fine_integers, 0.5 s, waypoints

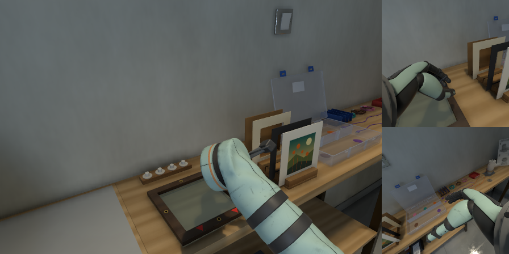R 376 -84 347, 23 78 -58, 88 -42 -22, 81, tips 13 -10 103, 18 89 104, 3 90 105. L 360 587 106, 38 -53 -76, -91 -38 -19, 15, tips 13 -25 105, 18 -53 106, 3 -53 106. Base. Camera -120 747 413, 92 -11 -37, -13 -99 -5
37563,-8361,34658,-20372,-11292,-8633,8060,1260,-1033,10330,1784,8897,10428,338,8962,10528,36040,58743,10642,22399,-16025,9682,1549,1293,-2461,10454,1755,-5279,10581,344,-5262,10564,0,0,0

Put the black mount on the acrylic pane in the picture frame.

37553,-8336,34668,-20378,-11299,-8625,8060,1258,-1031,10331,1784,8896,10429,337,8961,10529,42443,45419,20349,21849,-15210,8281,1142,1299,-2757,10422,1754,-5186,10482,345,-5196,10523,1,1,2
